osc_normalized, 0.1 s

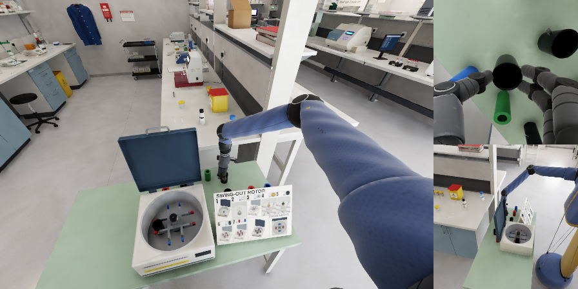R 882 -215 116, 0 0 -100, -87 50 0, 42, tips 0 -32 176, 15 34 178, -15 31 178. Base. Head -11 40. Camera 143 -22 1020, 75 -14 -65, -19 -98 0

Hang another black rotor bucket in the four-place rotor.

[-0.003, 0.002, 0.061, 0.000, 0.000, 0.000, 0.64, 0.000, 0.000, 0.000, 0.000, 0.000, 0.000, 0.000, 0.000, 0.000, 0.000, 0.000, 0.000, 0.000, 0.000]
